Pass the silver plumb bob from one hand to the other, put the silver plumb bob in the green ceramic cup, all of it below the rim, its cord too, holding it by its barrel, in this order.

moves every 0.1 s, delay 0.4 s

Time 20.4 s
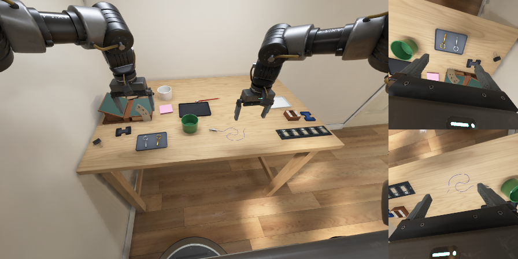C548 R561606367500600500401500487110e601518323 L446594363500600500401500488110e417512309

hold
B505500497
B518500489
B531499480
B537499476
R502504505 B533499480
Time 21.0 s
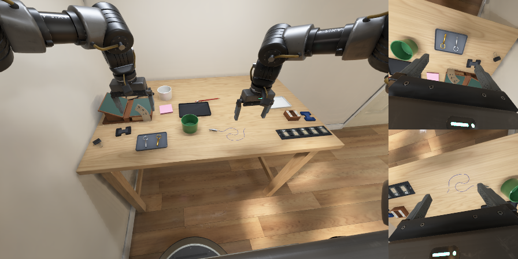C547 R561606367500600500401500487110e601518323 L446594363500600500401500488110e417512309

R500500500 B520500488
hold
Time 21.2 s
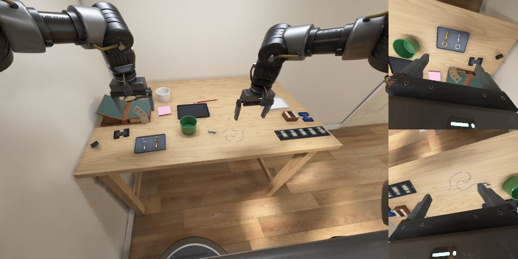C547 R561606367500600501401500487110e601518325 L446594363500600501401500488110e417512311

hold
hold
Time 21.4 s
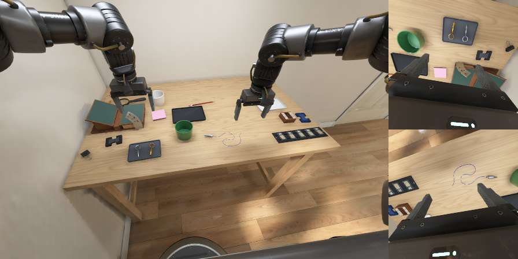C548 R561607366500600500401500487110e600517321 L446595363500600500401500488110e416512305

hold
hold
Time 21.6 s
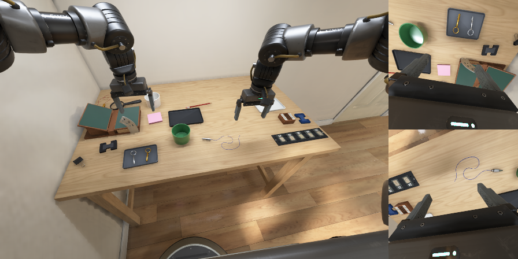C548 R561608365500600499401500487110e601517318 L446595361500600499401499488110e416512304

hold
hold
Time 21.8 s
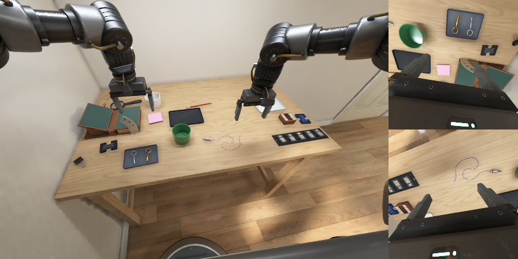C548 R562606365500600500401500487110e603517320 L446594361500600500401500488110e416511306

hold
hold
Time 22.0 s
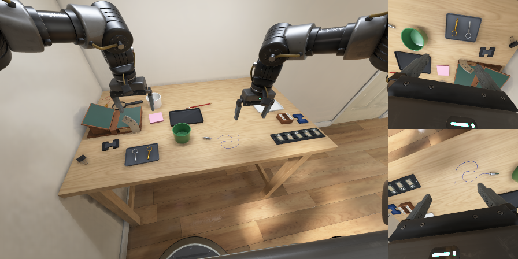C547 R561605367500600501401500487110e601518326 L446593363500600501401500488110e416512311

hold
R500502501
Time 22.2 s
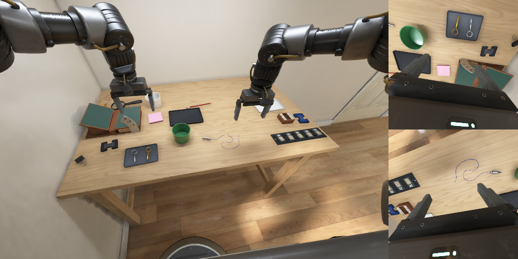C548 R561607366500600499401500487110e601518322 L446595362500600499401500488110e417512307

R498503503499499500497
R495502501500496500500
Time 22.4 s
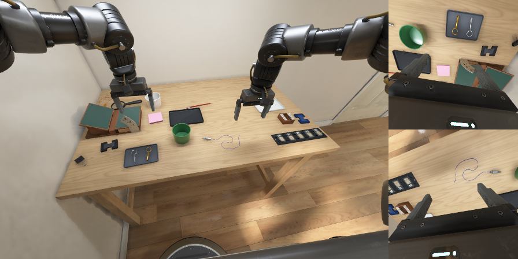C547 R561606367500600500401500487110e601518324 L446594363500600500401500488110e417512309

R492500498500493500492
R488501498500488500500 L500499498
